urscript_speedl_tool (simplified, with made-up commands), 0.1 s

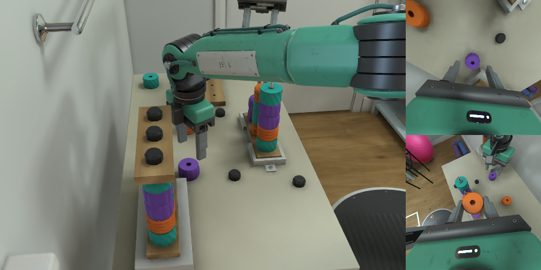R 120 366 872, -14 70 -70, -98 0 20, 47. L -33 535 688, 1 100 0, 57 -1 -82, 64. Base. Camera 616, -1 59 80, 100 2 0

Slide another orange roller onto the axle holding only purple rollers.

right: speedl(in_tool([-0.010, -0.012, 0.001, 0.00, 0.00, 0.00]), a=5)
right: rq_move(168)
left: speedl(in_tool([-0.016, -0.002, 0.012, 0.00, 0.00, 0.00]), a=5)
left: rq_move(107)
set_base([0.000, 0.000, 0.00])
